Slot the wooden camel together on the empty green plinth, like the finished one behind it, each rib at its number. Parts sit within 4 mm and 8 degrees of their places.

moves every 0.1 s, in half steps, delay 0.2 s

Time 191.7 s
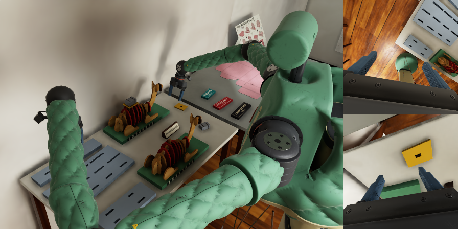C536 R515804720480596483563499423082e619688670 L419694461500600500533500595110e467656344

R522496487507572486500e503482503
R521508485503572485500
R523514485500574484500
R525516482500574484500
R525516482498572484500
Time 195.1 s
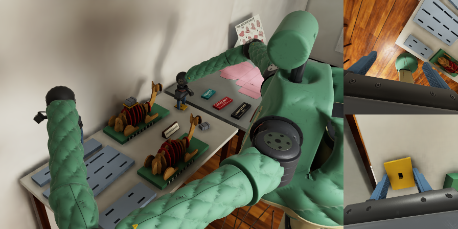C536 R526816713500600499447500416055e621686670 L419694461500600500533500595110e467656344

R488422408495478503500e522466505
R481438389491470504500e513478503
R479452378488464503500
R480460375488460503500
R482462373488456503500
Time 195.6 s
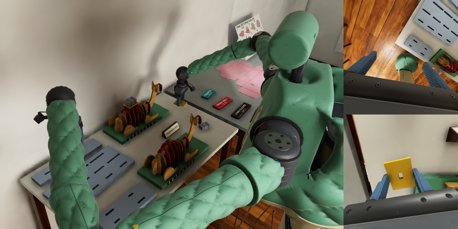C536 R522799692498600496462495407055e630677671 L419694461500600500533500595110e467656344

R482460373488456503500
R481460371486456501500
R482460373485456499500
R484462374487456499500
R484460372487456499500e457512501
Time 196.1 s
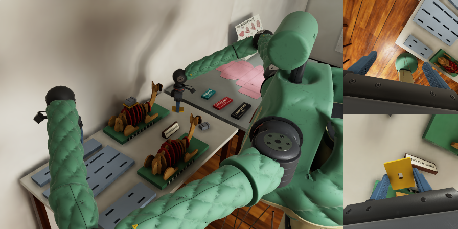C536 R517790660500599485500485401055e630676671 L419694461500600500533500595110e467656344

R484460374487456497500e447512502
R483460379487458497500
R484460374488456494500
R484460376488456494500
R487462378490458494500
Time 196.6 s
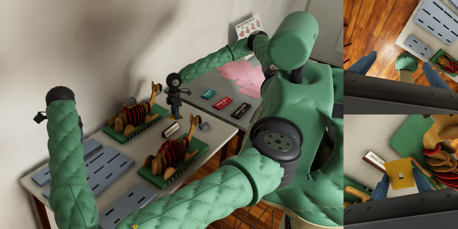C536 R513780628510596476538474411055e619679671 L419694461500600500533500595110e467656345

R487462378490458492500e410524492
R487460378490460492500e401522488
R485460380492466494500
R486468382495476495500
R486474390497484497500
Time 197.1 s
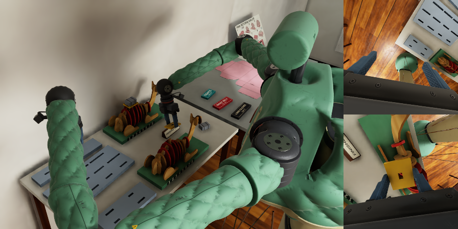C536 R509770596526593474566464434055e599684669 L419694461500600500533500595110e467656345

R490494420498490498500
R496512454
R500514480
hold
hold
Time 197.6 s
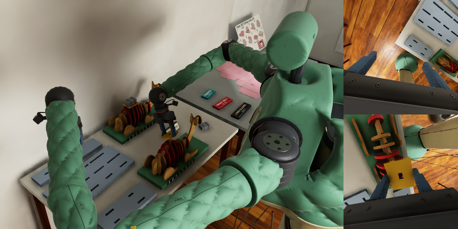C536 R505769575531592475572461443055e585690665 L419694461500600500533500595110e467656344

hold
hold
hold
R502498502
hold
R502498502
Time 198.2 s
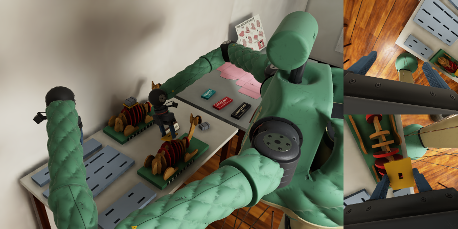C536 R505769575530592475572461443055e585690665 L419694461500600500533500595110e467656344

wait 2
R500508502
R500518502
R502514500
R504504499
R505498497503502503500
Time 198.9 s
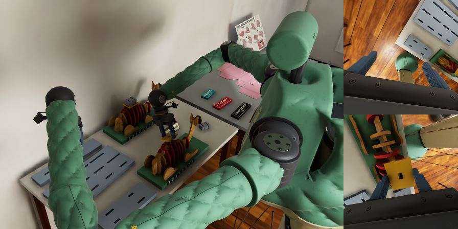C536 R505772575530592475572461443055e585691665 L419694461500600500533500595110e467656344

R509498494506502507500
R507498496514500515500e494490501
R504500499520498524500e498492502
R502500500523500530500
R502504500523500530500
